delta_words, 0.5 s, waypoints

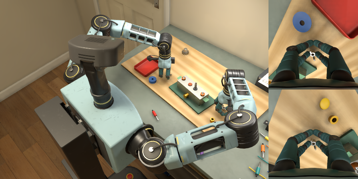R 329 994 720, -1 100 0, -98 -1 19, 0, tips 19 -7 131, 19 6 130, -19 15 131, -19 -13 131. L 76 994 975, 0 100 0, 19 0 98, 0, tips 19 7 130, 19 -7 130, -19 -15 131, -19 13 131. Base. Camera 1033, -7 75 66, 100 9 0

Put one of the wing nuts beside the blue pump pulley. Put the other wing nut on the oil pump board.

R down 6 tipright 1t500502499i500498499m500494498r500506498 L left 1 down 6 away 1 tipaway 0t500498499i500503499m500505498r500495498 B500500500
